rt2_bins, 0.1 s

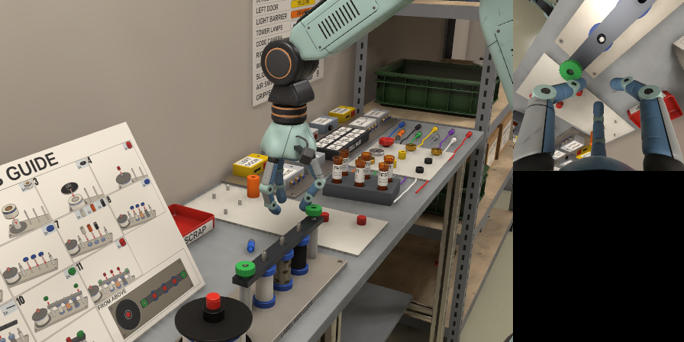R 418 -16 110, 0 0 -100, 95 31 0, 41, tips 0 -29 147, 25 14 147, -24 14 146. Base. Camera -58 859 543, 49 -80 -35, -85 -53 0

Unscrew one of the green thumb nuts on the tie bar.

0 123 131 128 128 128 128 186 128 129 128 128 128 128 128 128 128 128 128 128
